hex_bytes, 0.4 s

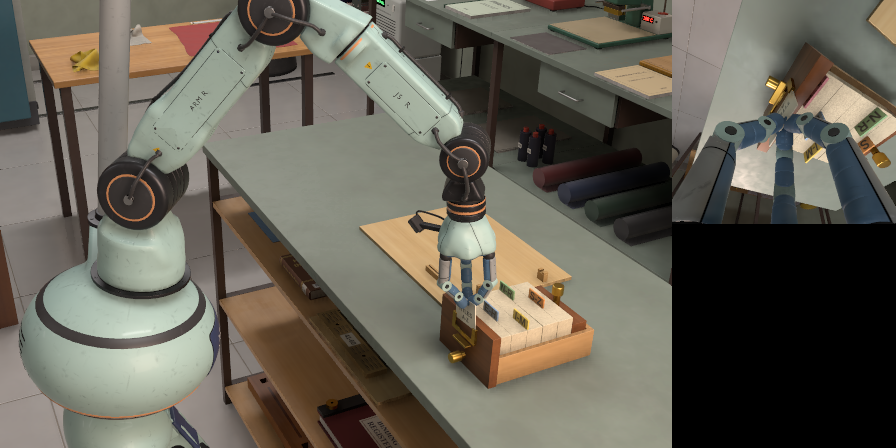R 214 771 1212, 8 100 -4, 90 -6 43, 0, tips 0 -9 146, 6 4 146, -6 4 146. Base. Camera 898, 0 47 89, 100 0 0

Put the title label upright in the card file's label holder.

7DD7F987785889F7FFFFF800800800800800800800800800800800800
